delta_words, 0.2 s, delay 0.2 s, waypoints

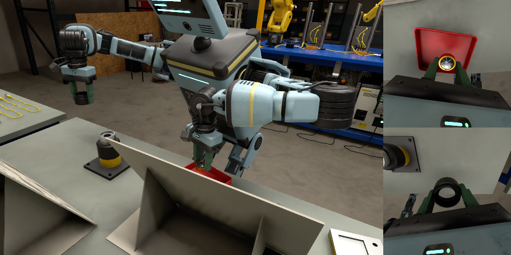R -395 339 892, 0 100 0, -95 0 32, 58. L 46 456 658, 1 100 0, -63 1 77, 39. Base. Camera 526, 1 45 89, 100 -3 0

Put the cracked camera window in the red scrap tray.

R right 1 close 9 L right 2 down 4 near 1 tipaway 0 close 10 B500500500
